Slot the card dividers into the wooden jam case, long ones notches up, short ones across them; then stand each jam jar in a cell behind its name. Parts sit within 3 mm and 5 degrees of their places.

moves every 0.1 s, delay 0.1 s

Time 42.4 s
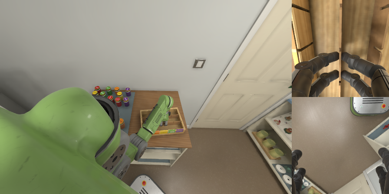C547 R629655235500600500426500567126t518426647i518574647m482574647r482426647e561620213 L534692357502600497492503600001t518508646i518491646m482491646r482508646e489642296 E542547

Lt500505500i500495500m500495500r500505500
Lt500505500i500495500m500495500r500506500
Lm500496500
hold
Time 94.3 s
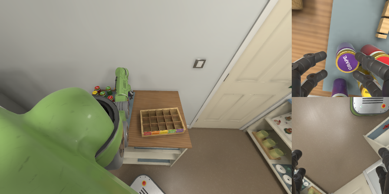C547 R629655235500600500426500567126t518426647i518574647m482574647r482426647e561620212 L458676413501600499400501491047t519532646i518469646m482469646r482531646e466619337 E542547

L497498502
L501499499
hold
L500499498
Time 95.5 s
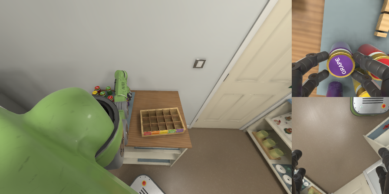C547 R629655235500600500426500567126t518426647i518574647m482574647r482426647e561620212 L456683412500600500400500491038t519527646i518473646m482473646r482527646e466621335 E542547

L500500498t500501500i500504500m500504500
L500500498i500499500m500504500r500496500
Li500499500m500504500r500501500
Lt500493499i500509498m500508498r500492498
L500499499t500488497i500517495m500515495r500485496
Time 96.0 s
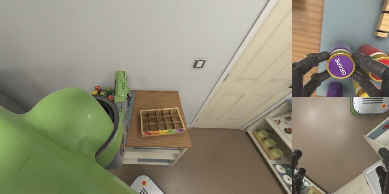C547 R629655235500600500426500567126t518426647i518574647m482574647r482426647e561620213 L456683412500600500400500491039t519528646i518473647m482477647r482525646e466621336 E542547

L500496498
L502484498t500489497i500517495m500516495r500484495
L507471497t499488496i500518494m500517494r500483494
L520463493t499486496i500520493m500519493r500480493
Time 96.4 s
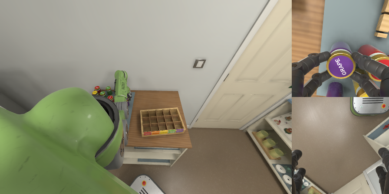C547 R629655235500600500426500567126t518426647i518574647m482574647r482426647e561620212 L457680412500600500400500491034t519526646i518476646m482478646r482524646e467621334 E542547

L534463488t499484495i500523492m500521492r500478492
L544470486i500524491m500522491r500477491
L550478485
Re501501500 L552486484e522497490
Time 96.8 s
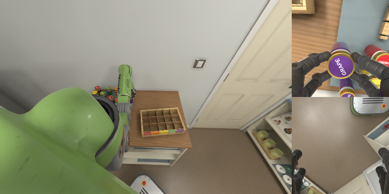C547 R629655235500600500426500567126t518426647i518574647m482574647r482426647e561620212 L472667408499600501400500491033t519525646i518476646m482479646r482523646e474621331 E542547

L552489484
L552492484
L552494483
L552493483
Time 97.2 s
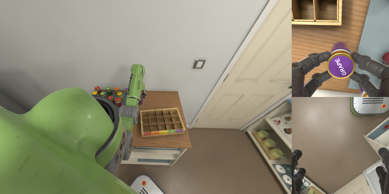C547 R629656235500600500426500567126t518426647i518574647m482574647r482426647e561621212 L494664401499600500400499491033t519525646i518476646m482479646r482523646e483621327 E542547

L552494483
L552494484
L552494484
L552494484
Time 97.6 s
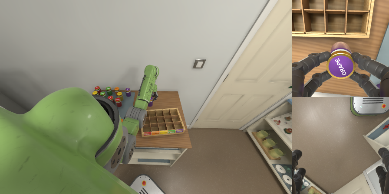C547 R629656235500600500426500567126t518426647i518574647m482574647r482426647e561621212 L516662395499600500400499491033t519525646i518476646m482479646r482523646e493621325 E542547

L551494484
L551493484
L551494483
L551494483
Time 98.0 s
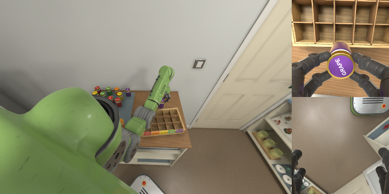C547 R629656235500600500426500567126t518426647i518574647m482574647r482426647e561621212 L539660388499600500400499491033t519525646i518476646m482479646r482523646e504619324 E542547

L550494484
L542495486
L532496489
L517497494
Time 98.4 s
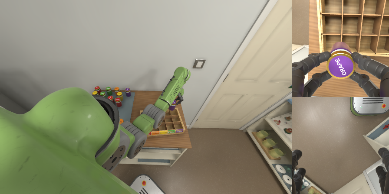C547 R629656235500600500426500567126t518426647i518574647m482574647r482426647e560621212 L558659382499600500400499491033t519525646i518476646m482479646r482523646e513616324 E542547

hold
hold
hold
hold
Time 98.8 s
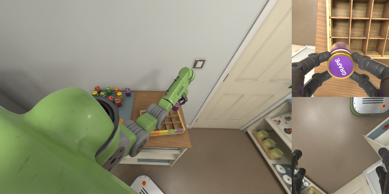C547 R629656235500600500426500567126t518426647i518574647m482574647r482426647e560621212 L561659382499600500400499491033t519525646i518476646m482479646r482523646e514616324 E542547

L499498499
L499503499
L499511500
L499519500
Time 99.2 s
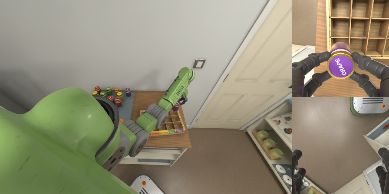C547 R629656235500600500426500567126t518426647i518574647m482574647r482426647e560621212 L561660382500600500400500491033t519525646i518476646m482479646r482523646e514617324 E542547

L499524500
L499526499e499515498
L499525499
L499524499
